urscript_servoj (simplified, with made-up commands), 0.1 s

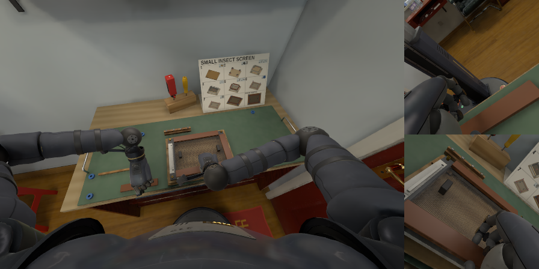R joints 62 22 -108 128 16 -93 102, 343 -7 869, 0 0 -100, 98 18 0, 15, tips 16 26 107, 17 66 108, 6 45 63, -10 43 56, -22 42 51. L joints 72 58 -107 114 102 -79 -117, 287 250 859, 0 0 -100, 98 19 0, 24, tips 16 -19 106, 17 -74 108, 6 -43 74, -10 -40 66, -22 -39 60. Torso joints 755. Base. Head 0 55. Camera 122 0 1456, 57 0 -82, 0 -100 0
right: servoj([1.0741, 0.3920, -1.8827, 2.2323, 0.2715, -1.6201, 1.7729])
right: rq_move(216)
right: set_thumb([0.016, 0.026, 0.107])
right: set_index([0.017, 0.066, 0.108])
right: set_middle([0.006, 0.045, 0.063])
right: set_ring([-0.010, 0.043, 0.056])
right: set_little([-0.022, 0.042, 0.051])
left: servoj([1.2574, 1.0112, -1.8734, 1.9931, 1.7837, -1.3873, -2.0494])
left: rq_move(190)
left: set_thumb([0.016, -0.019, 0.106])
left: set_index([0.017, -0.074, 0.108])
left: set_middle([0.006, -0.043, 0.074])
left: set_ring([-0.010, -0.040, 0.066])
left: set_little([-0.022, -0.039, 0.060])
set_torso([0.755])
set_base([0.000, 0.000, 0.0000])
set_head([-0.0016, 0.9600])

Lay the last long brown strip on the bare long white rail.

right: servoj([1.0772, 0.3749, -1.8831, 2.2301, 0.2778, -1.6521, 1.7662])
right: rq_move(254)
right: set_thumb([0.016, 0.030, 0.105])
right: set_index([0.018, 0.059, 0.106])
right: set_ring([-0.010, 0.044, 0.056])
right: set_little([-0.022, 0.042, 0.050])
left: set_thumb([0.017, -0.019, 0.107])
left: set_index([0.017, -0.075, 0.108])
left: set_little([-0.021, -0.039, 0.060])
